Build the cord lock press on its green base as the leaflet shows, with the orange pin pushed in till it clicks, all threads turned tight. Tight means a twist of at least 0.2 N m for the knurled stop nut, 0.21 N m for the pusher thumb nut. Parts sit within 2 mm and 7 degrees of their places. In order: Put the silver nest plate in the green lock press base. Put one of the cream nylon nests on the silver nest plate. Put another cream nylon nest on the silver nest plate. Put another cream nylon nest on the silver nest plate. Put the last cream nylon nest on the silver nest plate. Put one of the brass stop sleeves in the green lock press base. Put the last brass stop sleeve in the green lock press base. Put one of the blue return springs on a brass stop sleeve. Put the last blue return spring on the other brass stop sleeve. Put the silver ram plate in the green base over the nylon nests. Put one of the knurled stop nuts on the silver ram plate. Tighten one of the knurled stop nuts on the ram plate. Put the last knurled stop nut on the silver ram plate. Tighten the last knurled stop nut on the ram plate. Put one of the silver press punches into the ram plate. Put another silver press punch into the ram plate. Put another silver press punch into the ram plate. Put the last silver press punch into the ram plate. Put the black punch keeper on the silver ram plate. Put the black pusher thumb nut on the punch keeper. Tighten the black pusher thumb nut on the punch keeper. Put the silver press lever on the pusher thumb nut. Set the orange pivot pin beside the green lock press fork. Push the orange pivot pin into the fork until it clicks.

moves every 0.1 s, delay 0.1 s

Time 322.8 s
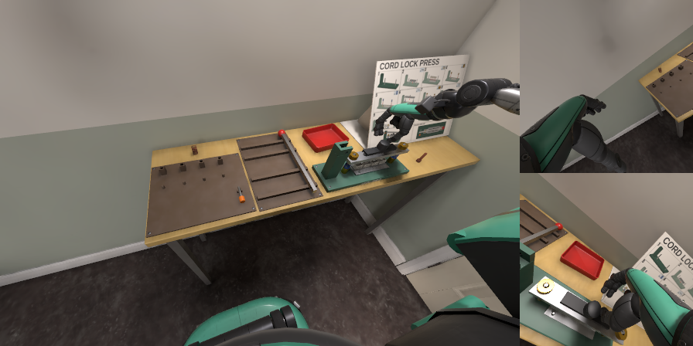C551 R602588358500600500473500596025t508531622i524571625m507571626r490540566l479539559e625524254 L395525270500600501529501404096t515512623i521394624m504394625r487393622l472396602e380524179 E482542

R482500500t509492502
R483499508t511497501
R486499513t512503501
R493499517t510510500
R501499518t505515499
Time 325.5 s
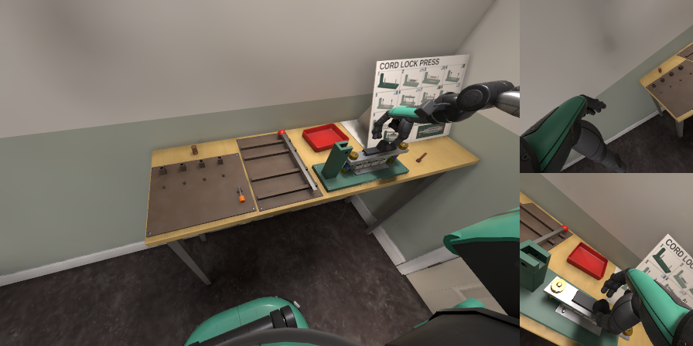C551 R598588355500600500473500596036t514520624i524571625m507571626r490540566l479539559e625522251 L395524270500600501529501404096t515512623i521394624m504394625r487393622l472396602e380524179 E482542

R491500517t501505500
R499499519
R505499517t498509499
R511499513t496509499
R516499507t493506499
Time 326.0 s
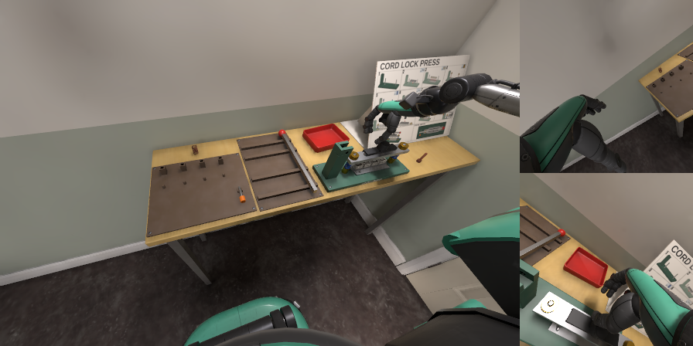C551 R596588363500600500473500596034t520522624i524571625m507571626r490540566l479539559e625526259 L395525270500600501529501404096t515512623i521394624m504394625r487393622l472396602e381524179 E482542

R517500499t494502500
R515500492t496499500
R509501487t498497501
R503501485t500495501
R496501485t501493501
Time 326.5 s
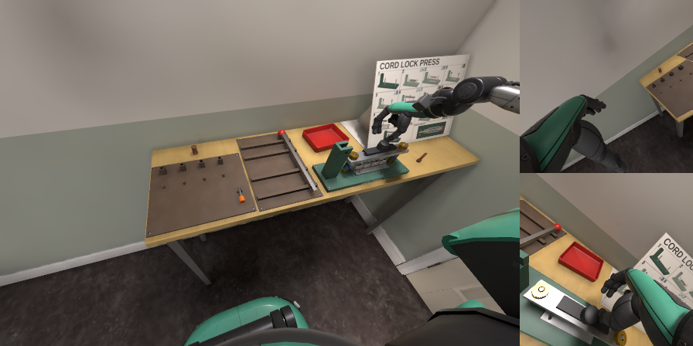C551 R602588360500600500473500596026t511530623i524571625m507571626r490540566l479539559e625524256 L395524270500600501529501404096t515512623i521394624m504394625r487393622l472396602e380524179 E482542

R490501487t504490502
R484501492t507490502
R482500499t511494501
R483499507t512500501
R487499514t510505500
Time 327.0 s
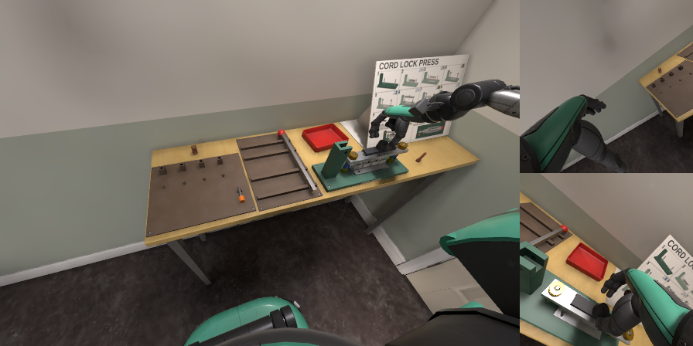C551 R597588357500600500473500596043t512513625i524571625m507571626r490540566l479539559e625522254 L395524270500600501529501404096t515512623i521394624m504394625r487393622l472396602e380524180 E482542

R495499517t506509499
R503499517t501510499
R510499511t498508499
R514499506t496506500
R515500499t494502500
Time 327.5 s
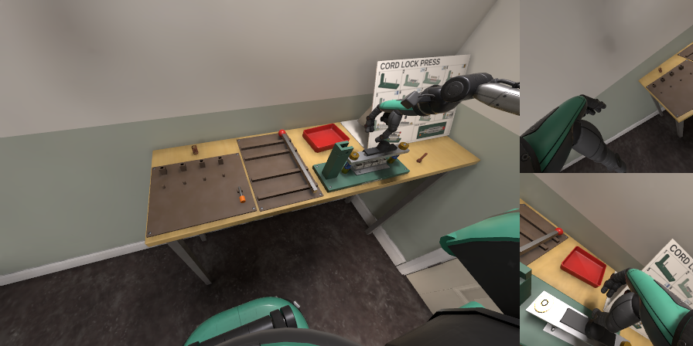C552 R598588363500600500473500596031t522525624i524571625m507571626r490540566l479539559e624526259 L395525270500600501529501404096t515512623i521394624m504394625r487393622l472396602e381524179 E482542

R514501493t493499500
R509502487t494495500
R504502483t494491501
R497502483t497487502
R490502485t501485503e502498490
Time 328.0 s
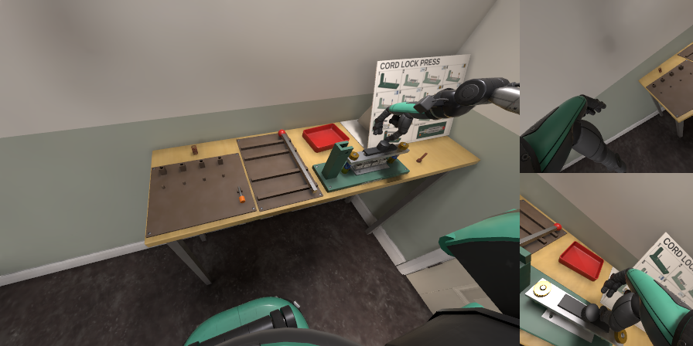C552 R602588359500600501473499596024t511533622i524571625m507571626r490540566l479539559e625523255 L395524270500600501529501404096t515512623i521394624m504394625r487393622l472396602e380524179 E482542

R484501491t505485503
R481501498t509489502
R482500507t510497501
R486499513t509503501
R493498517t506508500
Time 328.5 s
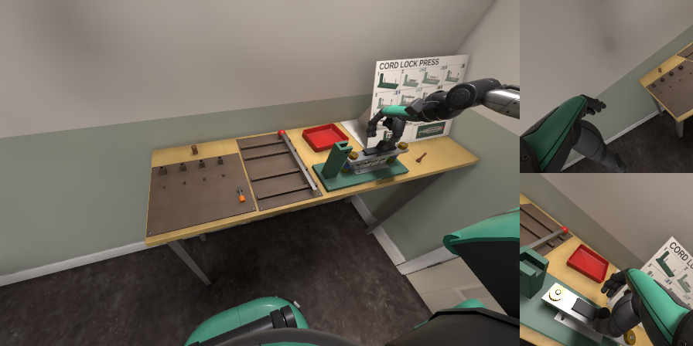C551 R596588358500600500473500596046t515510625i524571625m507571626r490540566l479539559e625524255 L395524270500600501529501404096t515512623i521394624m504394625r487393622l472396602e381524179 E482542

R502498517t502511500
R511499513t498510499
R516500507t495508499
R518500499t494504499
R516501491t495501500
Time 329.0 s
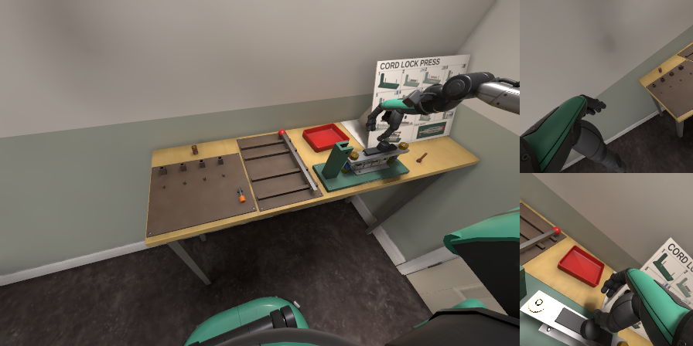C552 R599588364500600500473500596031t519525624i524571625m507571626r490540566l479539559e624526260 L395524270500600501529501404096t515512623i521394624m504394625r487393622l472396602e381524179 E482542

R511501485t495498500
R503501481t497495501
R495501481t499494501
R488501485t502492502
R482500491499493500500t505493501
